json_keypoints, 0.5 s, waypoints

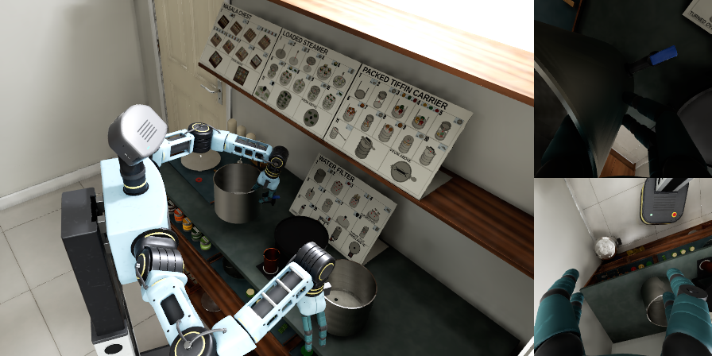R 390 -426 388, 0 0 -100, 0 100 0, 112, tips 19 -66 131, 19 66 131, -19 66 131, -19 -66 131. L 526 265 188, -22 17 -96, 75 -60 -28, 0, tips 18 5 129, 19 -7 130, -19 -8 130, -19 5 130. Base. Camera 56 -949 1317, 29 73 -62, 94 -34 5
{"right": {"points": [389.8, -426.3, 508.5, 389.6, -492.1, 388.5, 389.5, -360.4, 388.5], "thumb": [18.6, -65.8, 131.2], "index": [18.6, 65.7, 131.2], "middle": [-18.6, 65.7, 131.2], "ring": [-18.6, -65.7, 131.2]}, "left": {"points": [552.0, 244.9, 303.3, 533.3, 259.0, 185.2, 518.3, 271.0, 190.7], "thumb": [18.4, 5.5, 129.1], "index": [18.6, -7.4, 130.0], "middle": [-18.6, -8.3, 129.7], "ring": [-18.6, 4.7, 129.8]}, "base": [0.0, 0.0, 0.000]}

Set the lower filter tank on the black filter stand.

{"right": {"points": [389.3, -427.0, 508.3, 389.2, -492.8, 388.3, 389.1, -361.1, 388.3]}, "left": {"points": [538.3, 193.7, 322.4, 530.7, 217.8, 204.6, 525.6, 236.4, 210.5], "thumb": [18.0, -18.7, 114.1], "index": [18.6, 31.5, 95.1], "middle": [-18.6, 28.9, 99.6], "ring": [-18.6, -31.4, 98.8]}, "base": [-0.1, -0.1, 0.000]}
